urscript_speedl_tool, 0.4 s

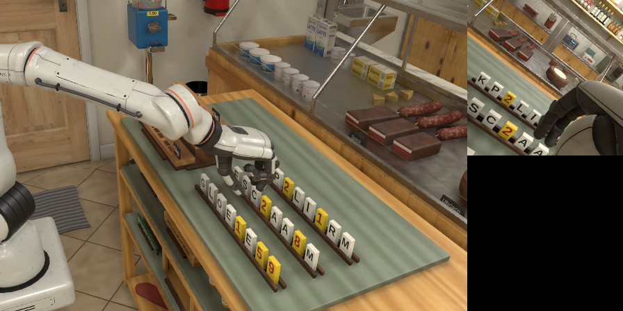R 73 616 921, 20 98 10, 86 -22 46, 24, tips 21 44 177, 34 89 178, 9 89 178, -14 57 94, -30 56 85. Base. Camera 784, 3 51 86, 100 -6 0

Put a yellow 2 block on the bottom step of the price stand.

speedl(in_tool([0.105, 0.183, 0.112, 0.00, 0.00, 0.00]), a=5)
rq_move(210)
set_thumb([0.000, 0.000, 0.000])
set_index([0.000, 0.000, 0.000])
set_middle([0.000, 0.000, 0.000])
set_ring([0.000, 0.000, 0.000])
set_little([0.000, 0.000, 0.000])
set_base([0.000, 0.000, 0.000])
